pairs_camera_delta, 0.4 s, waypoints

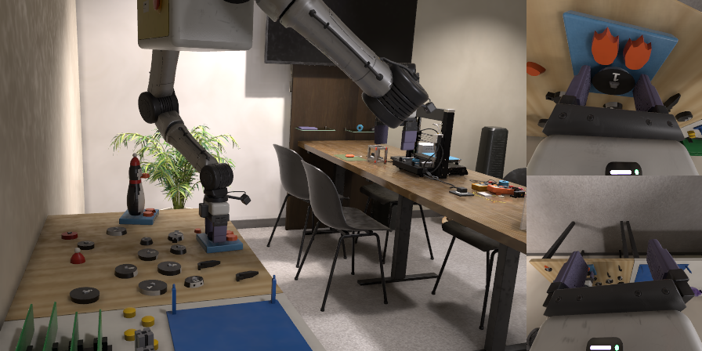R 351 -89 1323, -4 98 22, 45 21 -87, 94. L -141 172 1452, -4 98 21, 38 21 -90, 68. Base. Camera 1323, 4 -98 -22

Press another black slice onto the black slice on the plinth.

R: position x=+0 y=+0 z=+0 | L: position x=-50 y=-33 z=-40 rotation rx=+0.0 ry=-0.4 rz=-0.2 grip=+12 | base forward=+0 left=+0 turn_left=+0.0
